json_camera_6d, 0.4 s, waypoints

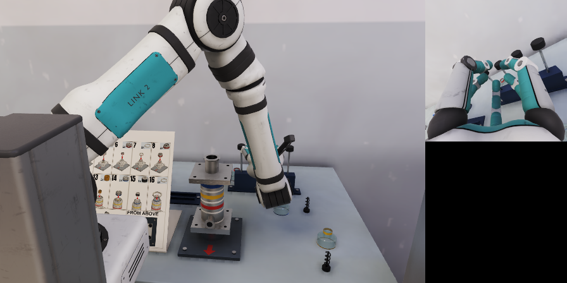R 145 27 969, 2 -35 94, 1 94 35, 33, tips 0 -24 147, 24 -8 147, 14 20 147, -14 20 147, -24 -8 147. Base. Camera 520, -1 -94 -34
{"arm": {"position": [0.145, 0.027, 0.969], "rotation": [1.000, 0.001, -0.020, 0.006, 0.938, 0.345], "gripper": 0.033, "thumb": [0.000, -0.024, 0.147], "index": [0.024, -0.008, 0.147], "middle": [0.014, 0.020, 0.147], "ring": [-0.014, 0.020, 0.147], "little": [-0.024, -0.008, 0.147]}, "base": [0.000, 0.000, 0.000]}

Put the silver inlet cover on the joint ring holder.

{"arm": {"position": [0.144, -0.066, 0.936], "rotation": [1.000, 0.001, -0.020, 0.006, 0.939, 0.345], "gripper": 0.033, "thumb": [0.000, -0.024, 0.147], "index": [0.024, -0.008, 0.147], "middle": [0.014, 0.020, 0.147], "ring": [-0.014, 0.020, 0.147], "little": [-0.024, -0.008, 0.147]}, "base": [0.000, 0.000, 0.000]}
